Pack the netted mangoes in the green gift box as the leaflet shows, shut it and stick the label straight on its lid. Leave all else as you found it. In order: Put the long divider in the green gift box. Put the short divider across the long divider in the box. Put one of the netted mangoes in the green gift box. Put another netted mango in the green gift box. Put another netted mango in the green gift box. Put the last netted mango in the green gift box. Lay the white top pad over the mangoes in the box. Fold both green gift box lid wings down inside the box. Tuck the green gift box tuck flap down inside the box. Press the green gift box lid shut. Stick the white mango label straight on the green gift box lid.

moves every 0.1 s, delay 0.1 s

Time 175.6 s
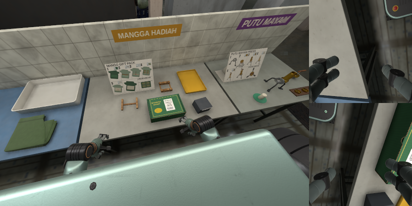C558 R555674309494596528451473583080t500451646i512548647m488547646e587620219 L422674280494596528490528404069t500544645i512458646m488458646e431619184 E488558

done
